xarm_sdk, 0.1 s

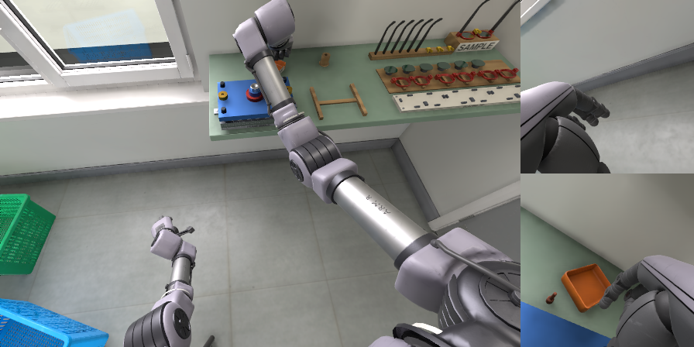R 689 -471 932, 1 -7 -100, 71 -70 5, 30, tips 15 16 124, 23 78 126, 5 44 75, -11 40 66, -27 38 59. L 616 79 478, 0 0 -100, -100 0 0, 96, tips 15 12 123, 26 -105 124, 5 -106 125, -16 -106 122, -40 -102 103. Base. Camera 212 -41 1384, 39 -31 -87, -62 -78 0
right.set_servo_cartesian([689.0, -471.0, 932.5, 176.9, 2.5, 45.5])
right.set_gripper_position(265)
right.move_thumb(14.7, 15.7, 124.3)
right.move_index(23.2, 77.6, 125.9)
right.move_middle(5.0, 43.6, 74.8)
right.move_ring(-11.3, 40.1, 65.9)
right.move_little(-27.1, 37.7, 59.1)
left.set_servo_cartesian([616.2, 78.7, 478.2, -180.0, 0.0, -90.0])
left.set_gripper_position(850)
left.move_thumb(15.1, 12.0, 123.1)
left.move_index(25.9, -105.4, 124.4)
left.move_middle(5.0, -106.2, 125.3)
left.move_ring(-16.1, -106.3, 121.7)
left.move_little(-39.7, -102.1, 103.2)
base.move(0.0, 0.0, 0.0)

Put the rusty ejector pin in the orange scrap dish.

right.set_servo_cartesian([703.7, -470.2, 931.5, 175.8, 3.5, 53.4])
right.set_gripper_position(160)
right.move_thumb(14.8, 23.6, 124.3)
right.move_index(22.2, 66.5, 125.9)
right.move_middle(5.0, 43.6, 74.6)
right.move_ring(-11.6, 40.8, 65.2)
right.move_little(-27.3, 37.6, 59.2)
left.set_servo_cartesian([616.2, 78.8, 478.3, -180.0, 0.0, -90.0])
left.move_thumb(15.0, 11.9, 123.1)
